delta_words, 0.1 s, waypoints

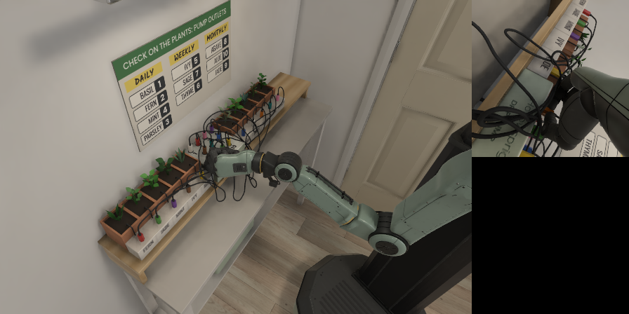R -70 712 708, -53 20 83, -84 0 -54, 0, tips 22 42 129, 25 66 132, 8 54 76, -14 52 67. Base. Camera 884, 0 72 70, 100 0 0

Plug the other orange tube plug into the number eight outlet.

R down 8 tipaway 0t503520489i504480486m500500500r500500500 B500500500
